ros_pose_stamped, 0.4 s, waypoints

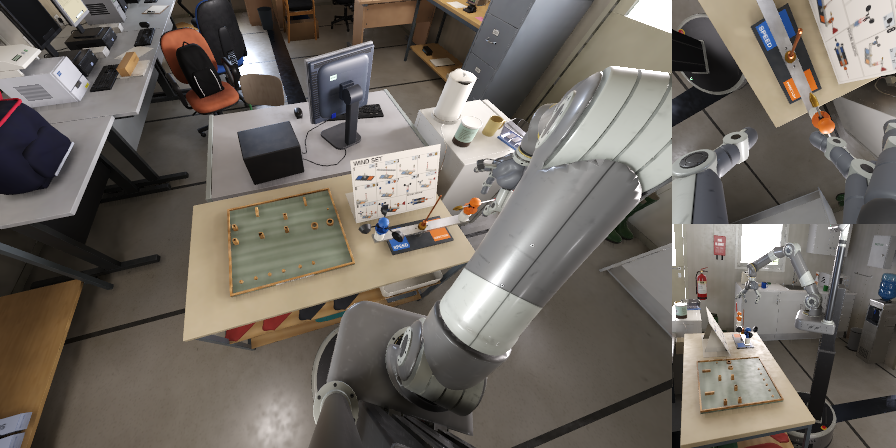R 591 -192 331, 1 0 -100, 100 -2 1, 70, tips 0 -48 176, 30 124 157, 0 46 178, -30 121 160. Base. Camera 6 175 925, 52 14 -85, 25 -97 0
pose: {position: {x: 0.5908, y: -0.1923, z: 0.3312}, orientation: {x: 0.713, y: 0.702, z: 0.002, w: 0.003}}
gripper: {position: 0.0702}
thumb: {thumb_x: 0.0000, thumb_y: -0.0479, thumb_z: 0.1757}
index: {index_x: 0.0303, index_y: 0.1242, index_z: 0.1572}
middle: {middle_x: 0.0000, middle_y: 0.0456, middle_z: 0.1779}
ring: {ring_x: -0.0303, ring_y: 0.1211, ring_z: 0.1602}
base: {forward: 0.0000, left: 0.0000, turn_left: 0.000}

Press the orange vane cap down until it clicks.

pose: {position: {x: 0.5827, y: -0.1892, z: 0.3341}, orientation: {x: 0.713, y: 0.701, z: -0.001, w: -0.002}}
gripper: {position: 0.0705}
thumb: {thumb_x: 0.0000, thumb_y: -0.0483, thumb_z: 0.1763}
index: {index_x: 0.0303, index_y: 0.1236, index_z: 0.1579}
middle: {middle_x: 0.0000, middle_y: 0.0457, middle_z: 0.1778}
ring: {ring_x: -0.0303, ring_y: 0.1264, ring_z: 0.1560}
